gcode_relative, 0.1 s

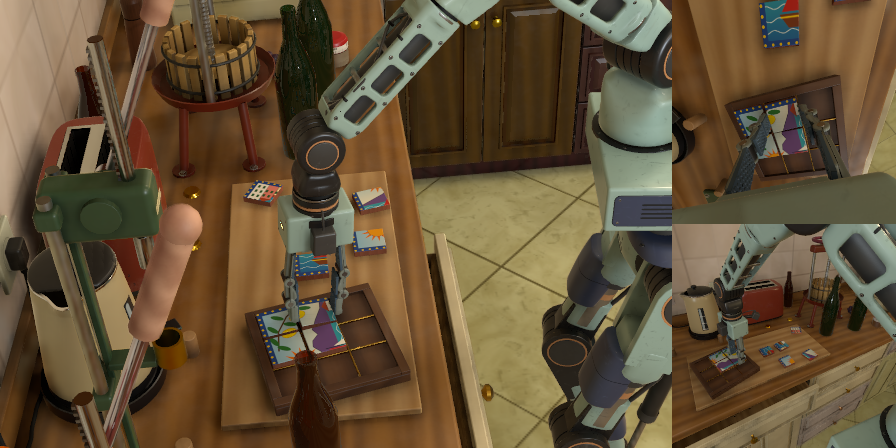R 525 288 60, 9 3 -100, -93 -36 -9, 51. Base. Camera 324 1401 1100, 11 -78 -62, -99 -8 -7

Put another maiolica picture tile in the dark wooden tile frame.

G91 G1 X0.0 Y0.0 Z0.4 A0.0 B0.0 C0.0 S61.6
